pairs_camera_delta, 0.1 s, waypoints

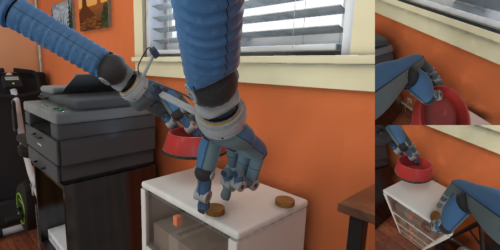R 64 159 737, -18 93 33, 66 -14 74, 34, tips 27 33 198, 27 116 200, 11 70 120, -18 65 106. L 31 19 1011, 68 73 -4, -19 12 -97, 16, tips 26 -51 197, 42 -89 199, 12 -98 199, -18 -69 90. Camera 1169, 0 -98 -19

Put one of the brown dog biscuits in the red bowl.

R: position x=-1 y=+9 z=+2 rotation rx=-0.1 ry=-0.1 rz=-0.3 grip=-1 thumb thumb_x=+0 thumb_y=+0 thumb_z=+0 index index_x=+0 index_y=-1 index_z=+0 middle middle_x=+0 middle_y=+0 middle_z=+0 ring ring_x=+0 ring_y=+0 ring_z=+0 | L: position x=+0 y=+0 z=+0 rotation rx=+0.5 ry=-0.2 rz=-0.3 grip=-15 thumb thumb_x=+4 thumb_y=-30 thumb_z=-10 index index_x=-3 index_y=+14 index_z=-5 middle middle_x=-1 middle_y=+16 middle_z=-7 ring ring_x=+0 ring_y=+0 ring_z=+0
